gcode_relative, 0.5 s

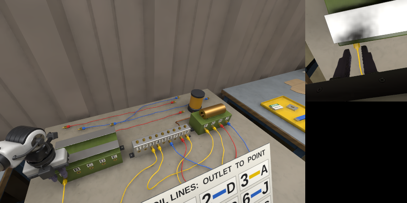R 602 199 94, 1 1 -100, 4 -100 -1, 23. Base. Camera 250 -32 629, 74 -30 -61, -37 -93 0

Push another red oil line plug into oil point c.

G91 G1 X24.0 Y3.1 Z54.8 A2.3 B0.4 C18.9 S22.8
